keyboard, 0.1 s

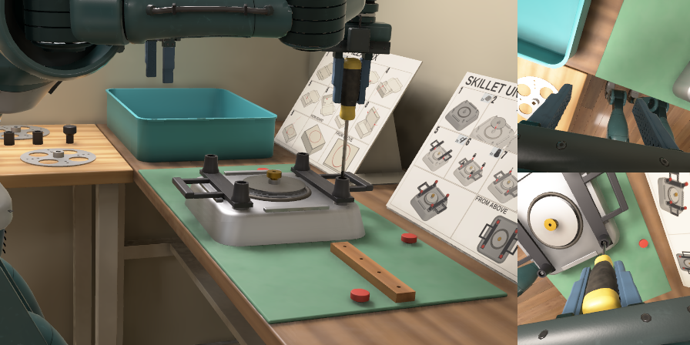R 160 200 1294, 0 100 0, 100 0 9, 29. L -193 230 1637, 2 100 0, 49 -1 -87, 80. Base. Camera 1241, 1 25 97, 100 -6 0

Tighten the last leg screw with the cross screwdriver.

R> s1 q13 x29
